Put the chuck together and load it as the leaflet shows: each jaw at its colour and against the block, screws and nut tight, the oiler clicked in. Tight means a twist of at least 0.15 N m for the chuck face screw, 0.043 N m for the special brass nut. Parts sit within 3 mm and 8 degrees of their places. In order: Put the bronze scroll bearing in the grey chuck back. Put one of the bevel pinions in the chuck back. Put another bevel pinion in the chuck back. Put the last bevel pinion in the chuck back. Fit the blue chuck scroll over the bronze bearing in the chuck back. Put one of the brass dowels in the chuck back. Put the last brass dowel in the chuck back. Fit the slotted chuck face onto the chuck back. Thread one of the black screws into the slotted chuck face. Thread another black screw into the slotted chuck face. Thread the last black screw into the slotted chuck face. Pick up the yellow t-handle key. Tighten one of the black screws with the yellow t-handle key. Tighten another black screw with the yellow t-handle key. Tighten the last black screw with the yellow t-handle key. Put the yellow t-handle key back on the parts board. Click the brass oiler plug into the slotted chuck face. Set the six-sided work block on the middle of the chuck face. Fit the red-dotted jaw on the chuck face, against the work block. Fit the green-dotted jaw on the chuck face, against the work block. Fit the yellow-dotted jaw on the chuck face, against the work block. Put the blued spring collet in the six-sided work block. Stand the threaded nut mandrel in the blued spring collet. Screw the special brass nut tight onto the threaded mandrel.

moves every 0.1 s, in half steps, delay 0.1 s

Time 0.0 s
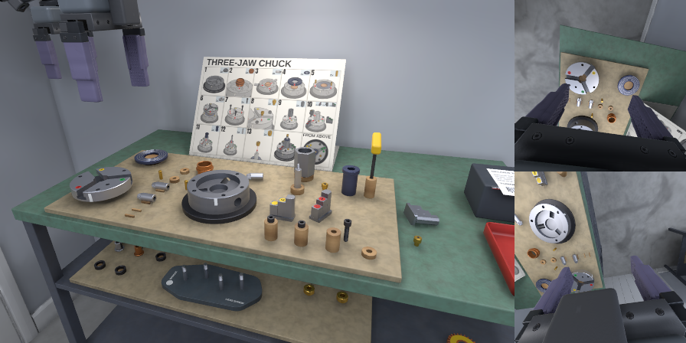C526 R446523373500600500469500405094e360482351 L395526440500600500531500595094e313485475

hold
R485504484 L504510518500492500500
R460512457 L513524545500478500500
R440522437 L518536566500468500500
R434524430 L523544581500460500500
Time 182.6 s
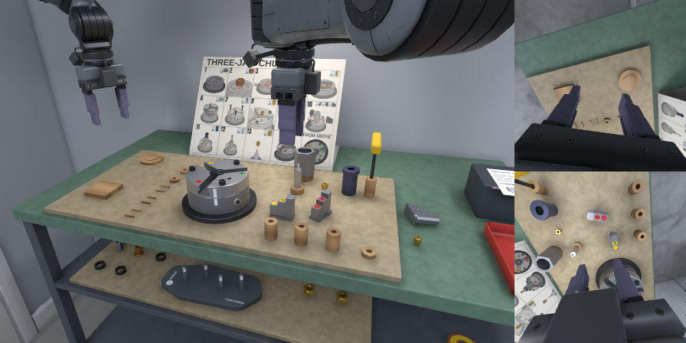C526 R516552402500600500478500402042e522494315 L405556451500600500569500573062e344460418

R589500520502406499500
R588500520502406499500
R588500520499406498500
R588500520499406498500
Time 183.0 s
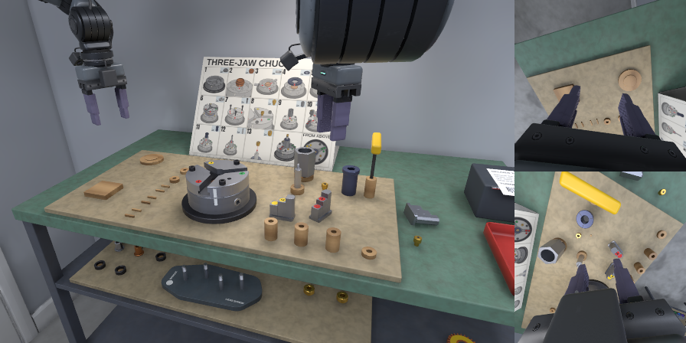C526 R536552406499600500548500412042e514495320 L405556451500600500569500573062e344460418

R587500518500408500500
R574500517502420499500
R558498514502436499500
R534500507500462500500
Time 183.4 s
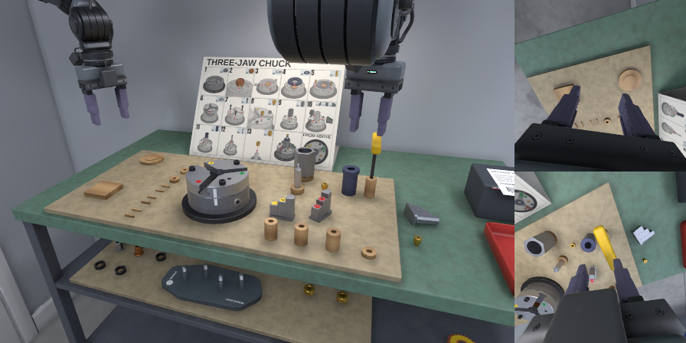C526 R553552410500600500591500459042e513496330 L405556451500600500569500573062e344460418

hold
hold
hold
R500518500499502498500
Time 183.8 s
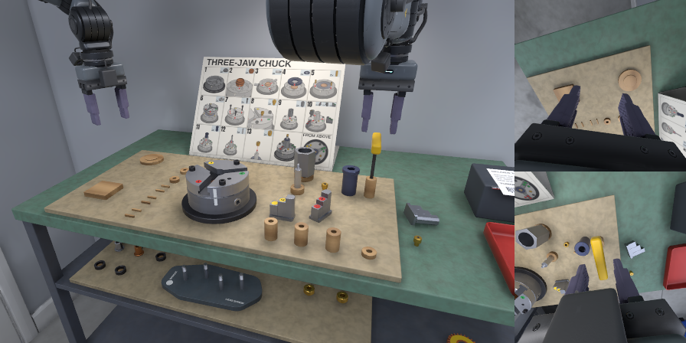C526 R556552411499600500595501470042e513496331 L404556451500600500569500573062e344460418

R498540501
R497550499500502500500
R498550501
R499548503
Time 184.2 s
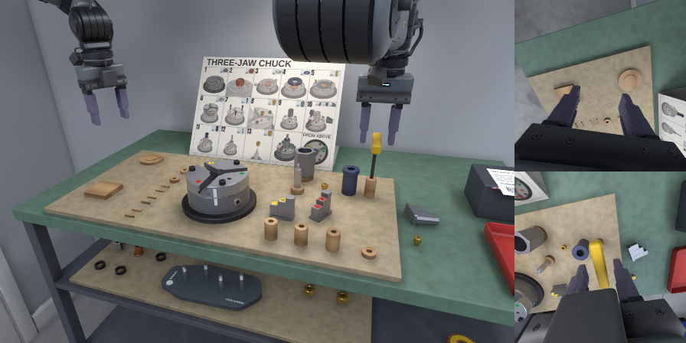C526 R556561411500600500595500468042e515496331 L405556451500600500569500573062e344460418

R501546502
R500538500
R500528500
R500524500
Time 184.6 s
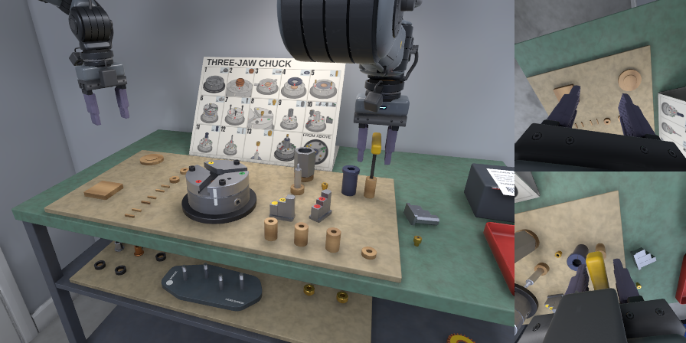C526 R556570411500600499595500468042e516496332 L405556451500600500569500573062e344460418

R500522500
R499514498
hold
hold
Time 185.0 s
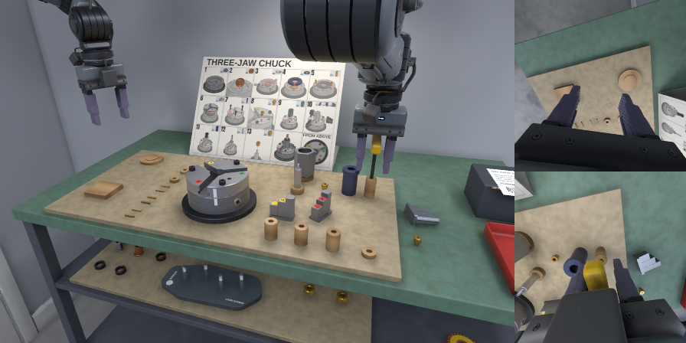C526 R556574411500600500595500468042e516496333 L405556451500600500569500573062e344460418

R500500500500500500460
R500500500500500500460
R500500500500500500460
hold
R500500500500500500469
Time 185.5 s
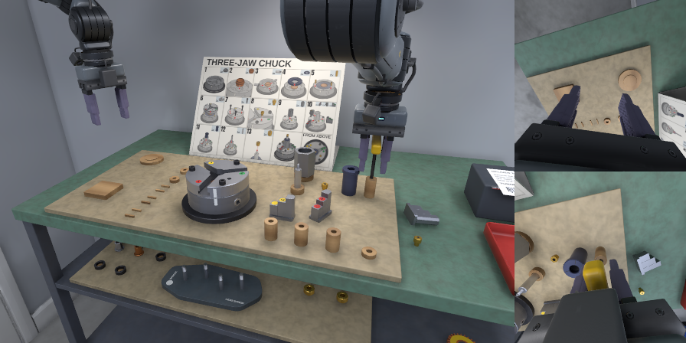C526 R556574411500600500595500468024e516496333 L405556451500600500569500573062e344460418

hold
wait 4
R500478500
R500456500
R500448500
